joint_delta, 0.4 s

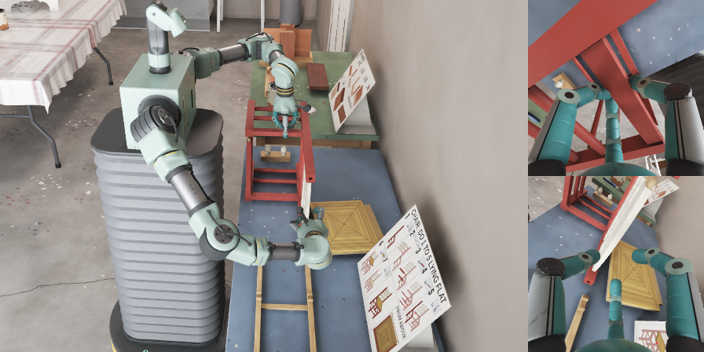R joints 43 41 -53 67 160 -86 16, 510 -159 193, -3 96 -27, 100 3 1, 47, tips 0 -31 147, 28 16 146, -27 16 147. L joints 89 49 -86 125 -130 114 -50, 417 214 309, 5 2 -100, 3 -100 -2, 18, tips 0 27 146, 6 -10 141, -6 -10 142. Torso joints 430. Base. Camera 404 -1494 1244, -3 83 -56, 100 5 2

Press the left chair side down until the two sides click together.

R456447562484437501507499t500500500i500500500m500500500 L502498499501499503501485t500466481i490523487m511522486 T501 B500500500
